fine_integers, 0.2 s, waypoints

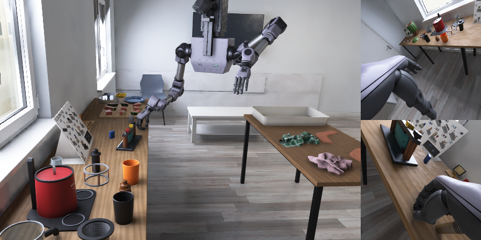R 368 -387 16, 0 0 -100, 86 -52 0, 23, tips 15 25 125, 22 63 126, 5 62 126, -11 40 66, -27 38 59. L 517 347 406, 0 0 -100, -100 0 0, 96, tips 15 12 123, 26 -105 124, 5 -106 125, -16 -106 122, -40 -102 103. Base. Camera 2310 773 743, -88 -39 -28, -41 91 3
36793,-38698,1641,-27365,-15416,-71,2250,1508,2507,12470,2190,6335,12584,500,6179,12573,-1132,4025,6603,-2704,3758,5930,51706,34697,40613,-22212,22216,-7,9600,1503,1198,12309,2592,-10543,12444,500,-10619,12530,-1612,-10633,12168,-3972,-10202,10318,0,0,0

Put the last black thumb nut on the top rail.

36787,-38694,1622,-27384,-15420,-87,485,1655,4372,11973,2088,5324,12284,500,5701,12271,-1132,4025,6403,-2704,3758,5730,51703,34697,40616,-22212,22217,-6,9600,1500,1196,12309,2592,-10542,12444,500,-10618,12530,-1612,-10633,12168,-3972,-10202,10319,13,6,-1
